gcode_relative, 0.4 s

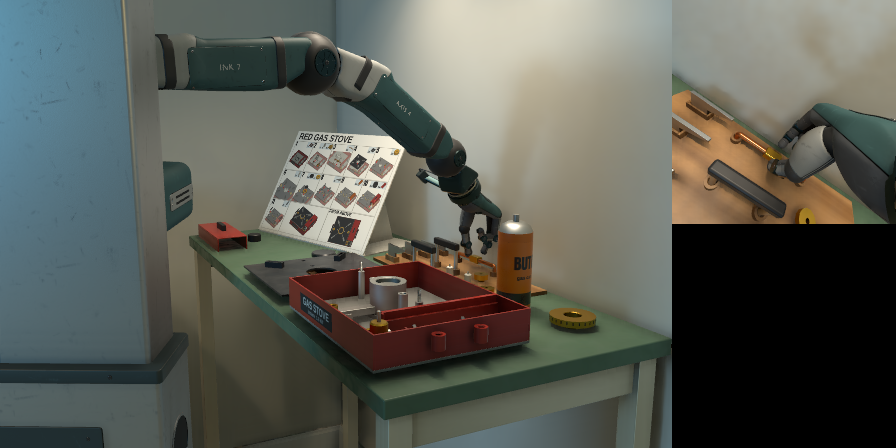R 581 -576 51, 16 8 -98, 46 -89 0, 12, tips 15 28 124, 15 66 125, 6 43 74. Base. Camera -839 -355 383, 98 5 -19, 5 -100 -1

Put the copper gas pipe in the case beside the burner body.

G91 G1 X2.4 Y0.6 Z-11.7 A0.1 B-0.1 C0.1 S11.5
